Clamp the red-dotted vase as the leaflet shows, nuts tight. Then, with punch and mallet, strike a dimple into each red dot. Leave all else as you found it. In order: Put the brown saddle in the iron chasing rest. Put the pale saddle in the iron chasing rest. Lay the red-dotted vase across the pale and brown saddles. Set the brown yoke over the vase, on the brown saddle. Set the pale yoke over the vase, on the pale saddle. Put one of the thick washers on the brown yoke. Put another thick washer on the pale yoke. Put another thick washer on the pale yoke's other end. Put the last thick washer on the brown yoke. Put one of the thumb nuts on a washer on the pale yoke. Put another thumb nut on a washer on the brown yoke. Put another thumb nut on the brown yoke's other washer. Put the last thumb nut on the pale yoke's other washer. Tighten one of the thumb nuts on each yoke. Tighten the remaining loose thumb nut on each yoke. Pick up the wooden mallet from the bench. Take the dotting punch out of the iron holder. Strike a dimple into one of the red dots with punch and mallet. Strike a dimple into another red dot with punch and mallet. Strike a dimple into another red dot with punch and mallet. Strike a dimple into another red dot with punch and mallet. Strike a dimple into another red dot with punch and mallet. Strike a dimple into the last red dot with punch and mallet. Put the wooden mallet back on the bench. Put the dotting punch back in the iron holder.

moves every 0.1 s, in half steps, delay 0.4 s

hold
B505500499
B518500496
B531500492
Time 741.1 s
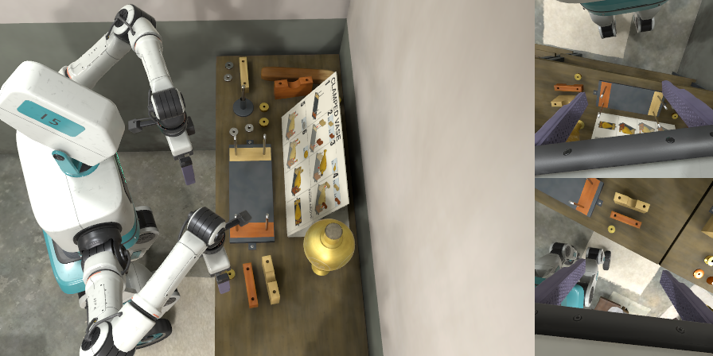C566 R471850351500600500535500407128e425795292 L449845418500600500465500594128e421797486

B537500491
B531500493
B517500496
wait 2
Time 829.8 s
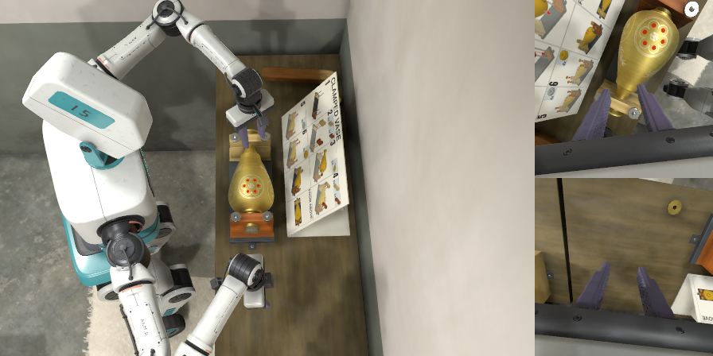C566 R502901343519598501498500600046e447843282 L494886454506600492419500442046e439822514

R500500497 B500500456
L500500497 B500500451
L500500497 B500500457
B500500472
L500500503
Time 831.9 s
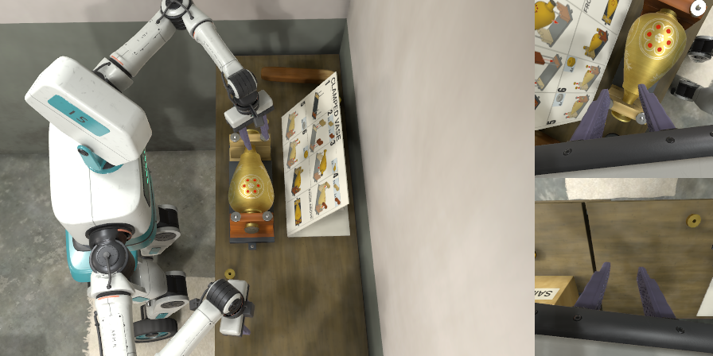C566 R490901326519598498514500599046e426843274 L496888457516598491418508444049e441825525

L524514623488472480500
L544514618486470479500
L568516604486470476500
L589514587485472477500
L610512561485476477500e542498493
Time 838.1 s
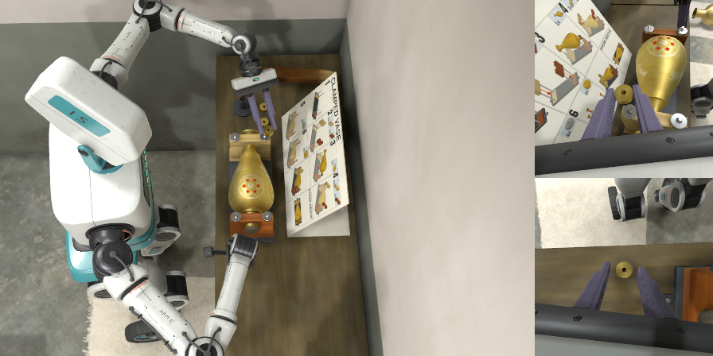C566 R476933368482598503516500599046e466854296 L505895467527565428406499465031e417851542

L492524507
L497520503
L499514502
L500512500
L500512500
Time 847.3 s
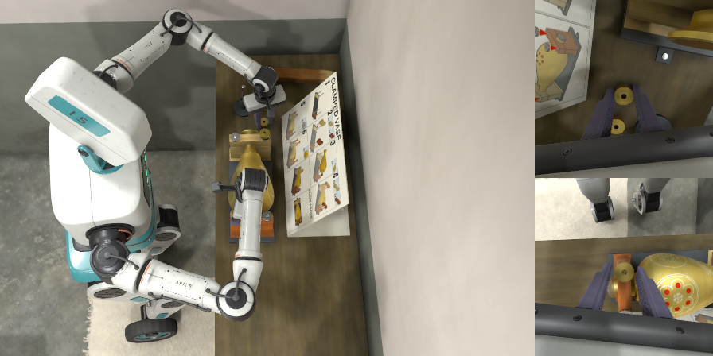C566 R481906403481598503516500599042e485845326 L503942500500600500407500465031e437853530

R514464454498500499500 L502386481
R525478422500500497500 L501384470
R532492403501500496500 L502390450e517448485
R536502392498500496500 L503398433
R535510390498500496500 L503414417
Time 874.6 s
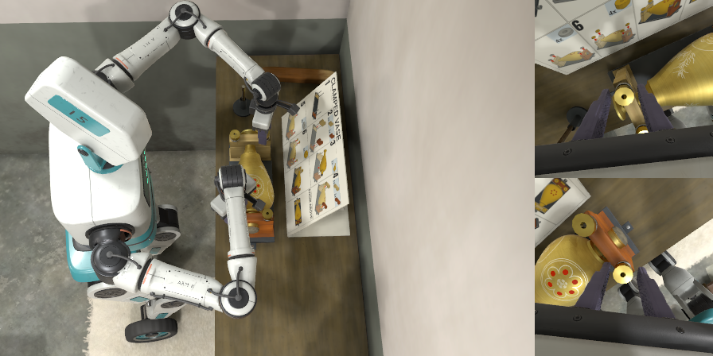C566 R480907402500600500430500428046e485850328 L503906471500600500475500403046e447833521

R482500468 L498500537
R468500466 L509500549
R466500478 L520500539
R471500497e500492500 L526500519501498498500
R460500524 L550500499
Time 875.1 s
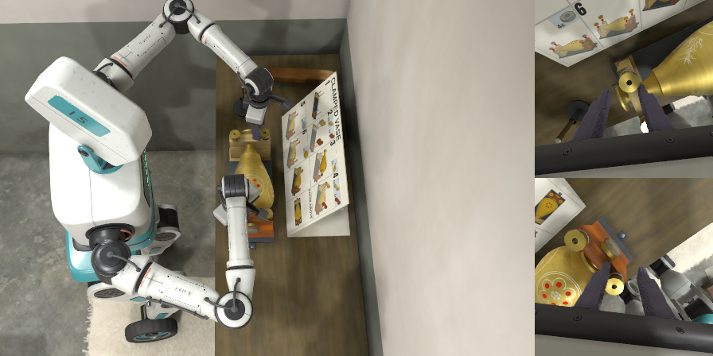C566 R483907395501600500430501429046e482850320 L498907475499600499475499403047e442833526

R449500547 L569500484
R467500548 L554500474
R491500536 L527500470
R516500534 L503500458
R534500535 L490500448
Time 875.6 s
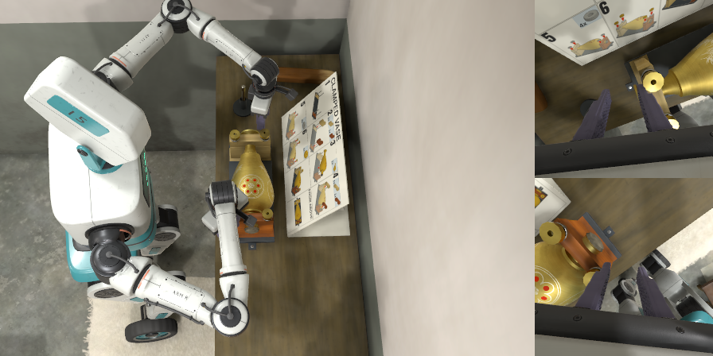C566 R473907394500600499430500429045e484850323 L506907482499600501475500403045e446834523

R538500523 L480500458
R537500502 L470500476e495490503
R545500472 L449500500
R553500450 L429500515
R533500452 L446498523
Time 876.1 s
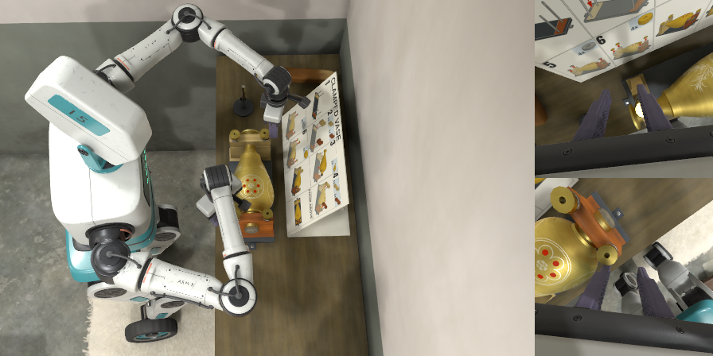C566 R473907404499600500431499428046e486850331 L511907473501600500476501403046e450834518

R508500465 L473498524
R482500468 L497498539
R468500466 L509498549
R466500478 L521498540
R470500496 L526500519
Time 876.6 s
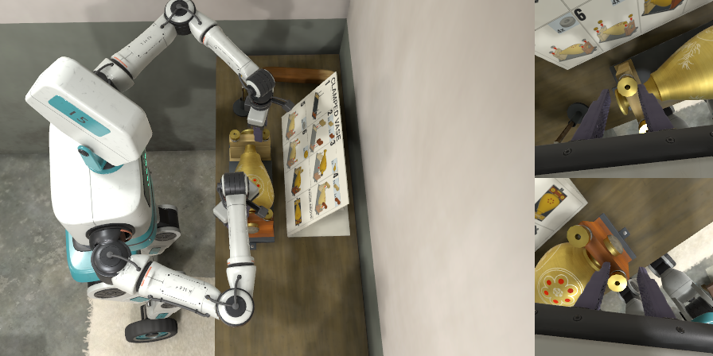C566 R483907398500600501430501428047e484850323 L499907473501600499475500403047e443833525

R460500524 L550500499
R449500547 L569500484
R467500548 L555500473
R492500535 L527500470
R516500534 L504500460
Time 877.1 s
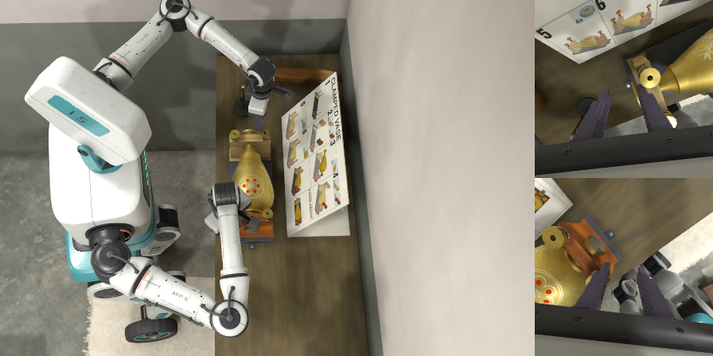C566 R476907392501600499430500429045e482850320 L502907482499600500475500403045e443834525

R534500535 L492500450
R538500523 L481500456
R537500502 L470500476
R545500472 L447500498
R553498450 L431500516
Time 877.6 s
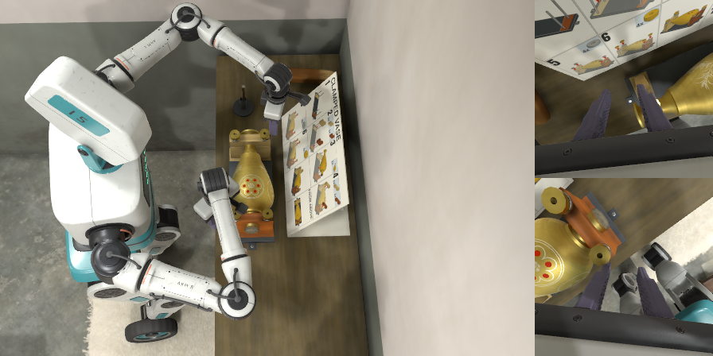C566 R470907401499600499431499428045e486850329 L511907477501600501476501403046e449834519

R533498452 L446500523
R509498466 L471500523
R491500472 L490500528e486492511
R483500476 L499500533
R476500470 L506500541
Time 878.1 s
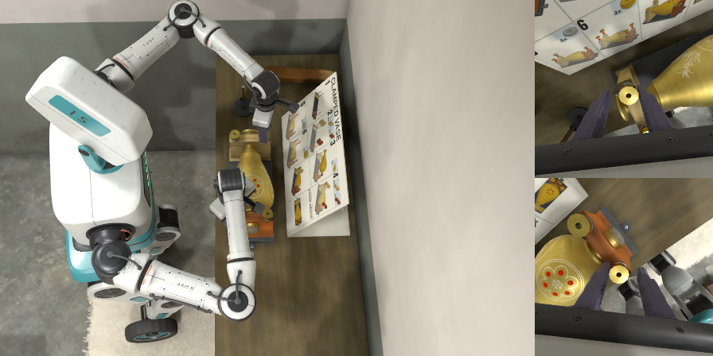C566 R483907399500600501430501428047e484850323 L500907473501600499475500403047e443834525

R470500470 L512500543
R466500498 L530500520
R459500531 L551500495
R455500543 L563502486
R456502544e520494552 L562502481
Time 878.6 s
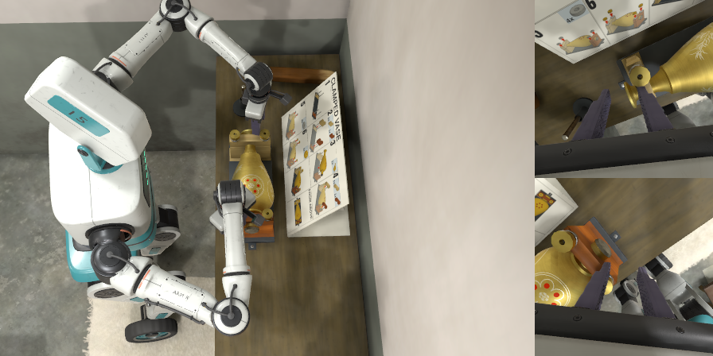C566 R480907392500600500430500428046e481850317 L498907480500600500475500403046e440833528

R487502541 L532500470
R521500535 L500500459
R531498535 L489500453
R535500533 L488500454
R542500503 L468500476
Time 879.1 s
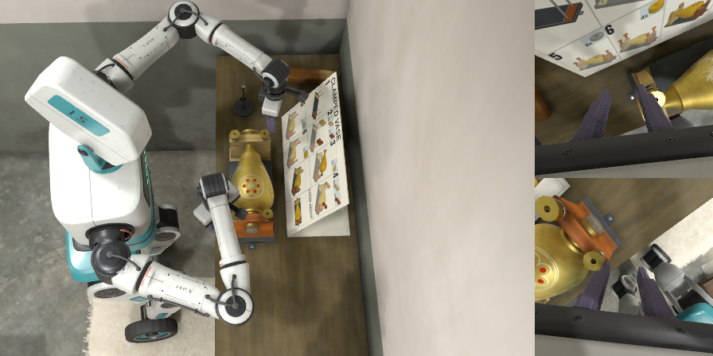C566 R469907398500600500430500429046e485850326 L511907480499600500475500403046e448834520

R540500473 L452498502
R531500481 L462498503
R520500498498500499460 L483500489500500500460
R511500506498500499460 L497502487500500503460
R503500503500500500460 L500500497500500503460
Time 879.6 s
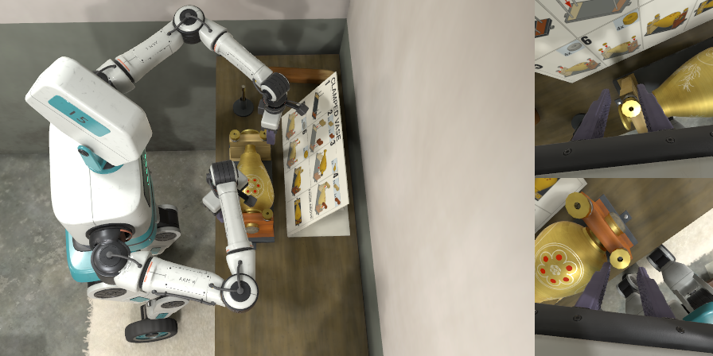C566 R477907405499600499430499428046e486849331 L508907470500600500475500403046e450834518

L500500500500500500500
R500500500500500500460 L500500500
R500500500500500500490 L500500500500500500469
R500500500500508500490 L500500500500508500500
R500500500500550500490 L500500500500550500500e500498500
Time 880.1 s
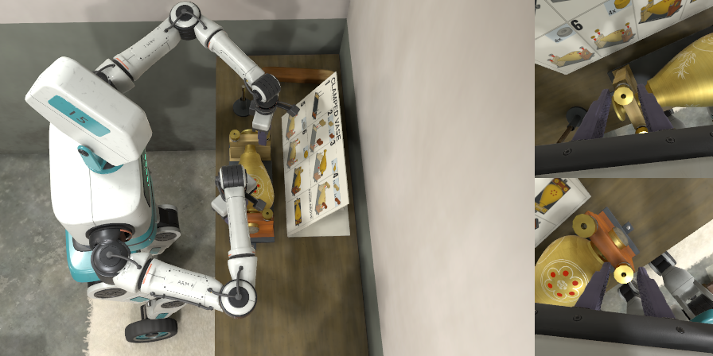C566 R482907403500600500430500428042e486849329 L503907470499600500475500403046e448833520

R500500500500596500500 L500500500500594500500
R500500500500616500500 L500500500500614500500
R500500500500620500500 L500500500500620500500
R500500500500620500500 L500500497500622500500
R502500501500622500500 L500500497500622500500e500500500
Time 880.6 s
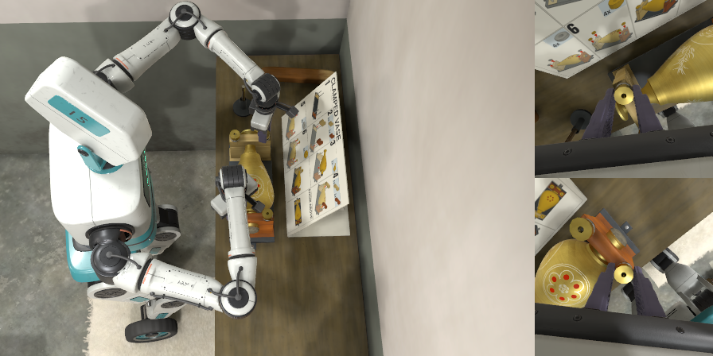C566 R482907403500600500420500440031e486849329 L503907470500600500461500408030e448833520

R502500501500622500500 L498500499500622500500
R503500500500620500490 L500500500500622500500
R501500498500622500490 L500500500500622500500
R501500498500622500490 L500500500500622500500
R501500498499620502490 L498500499500622500500
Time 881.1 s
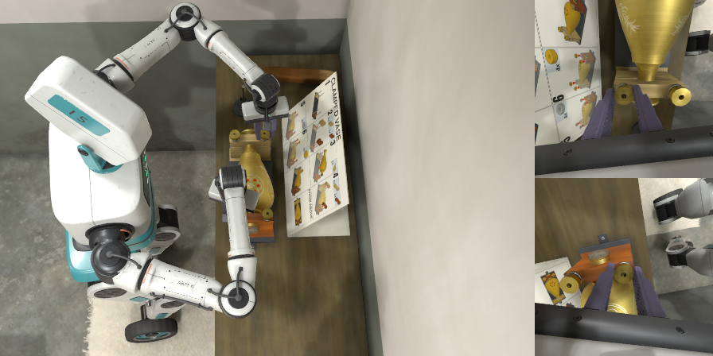C566 R481907403500600500410500543031e486850329 L503907470500600500400500492032e448835521

R501500498500620500500 L500500500500620500500e501498498
R500500500500620500500e500496500 L500500500500622500500
R500500500500614500500 L500500500500612500500
R500500500500572500500 L501500498498572499500
hold
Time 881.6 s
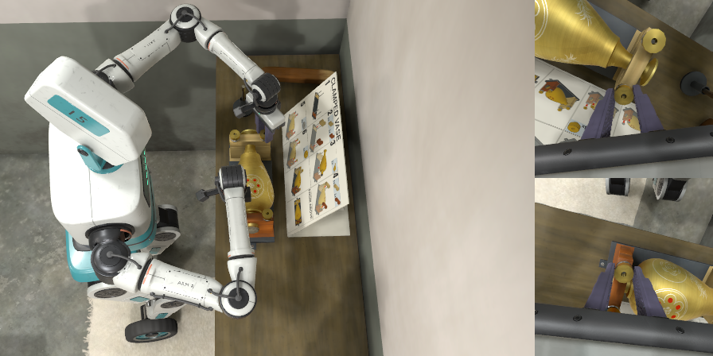C566 R482907403500600500510500600032e485851329 L503907470500600500459500591032e448837521

hold
hold
hold
hold
R500500500500502500510 L500500500500502500510
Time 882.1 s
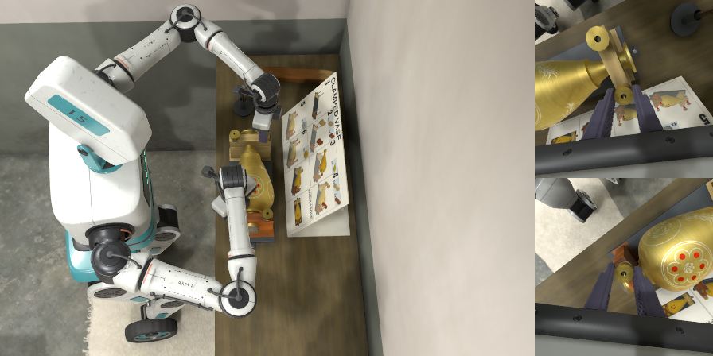C566 R482907403500600500568500573031e486851329 L503907470500600500523500597030e448837521

R500500500500502500509
hold
L500500500500500500500
hold
L500500500
R500500500500474500500 L500500500500474500500
R500500500500426500500 L500500500500426500500
R500500500500394500500 L500500500500394500500
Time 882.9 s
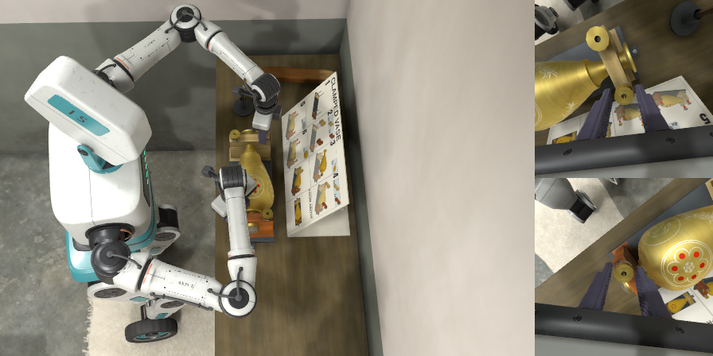C566 R482907403500600500569500573040e486851329 L503907470500600500523500597040e448837521

R500500500500384500500 L500500500500384500500
R500500500500382500500 L500500500500382500500e497490500
R500500500500382500500 L500500500500382500500
R500500500500408500460 L500498500500408500460
R500498500500456500500 L500498500500456500500
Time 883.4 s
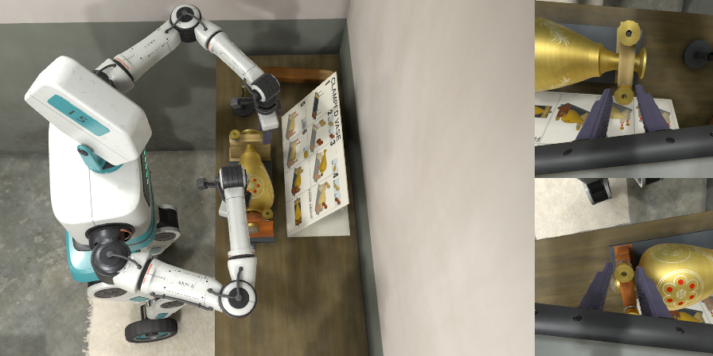C566 R482907403500600500517500599040e486851329 L503907470500600500466500594040e448837521

L500500500
R500500500
hold
hold
R501500498500528500500 L500500500500528500500
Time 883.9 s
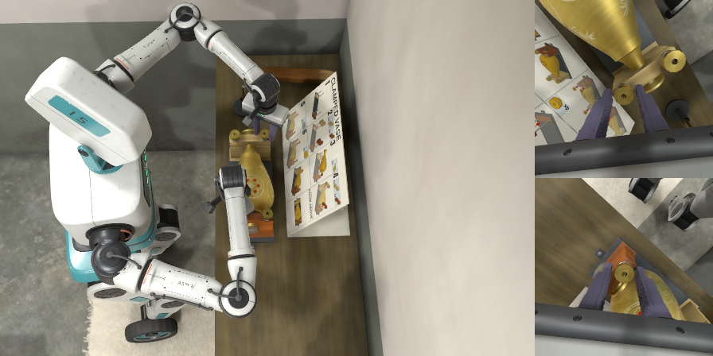C566 R482907403500600500445500583039e486851329 L503907470500600500410500545040e448835521

R501500498500574500500 L500500500500574500500
R503500500500610500500e500496497 L500500500500608500500
R501500498500622500500 L500502500500618500500
R501500498500622500500 L498502499500622500500
R500500500500622500500 L498500499500622500500
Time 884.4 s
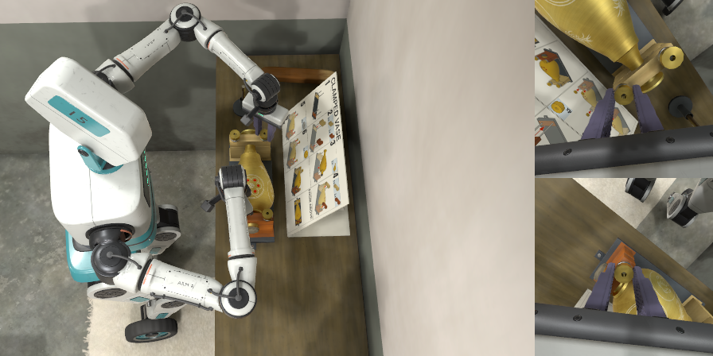C566 R481907403500600500457500590032e486851329 L503907470500600500418500557032e448836521

R501500498500594500500 L500500500500594500500
R500500500502546501500 L501500498500548500500e501498498
hold
R500500500500504500500
hold
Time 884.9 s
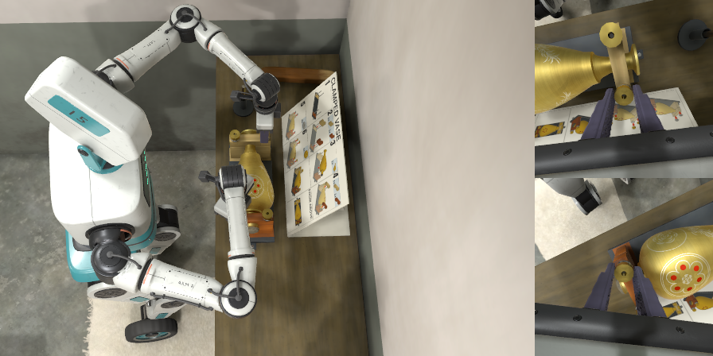C566 R482907403500600500564500577032e486851329 L503907470500600500517500599032e448838521

hold
L501500498500514500500
L501500498500526500500
L498500499500522500500
L498500499
hold
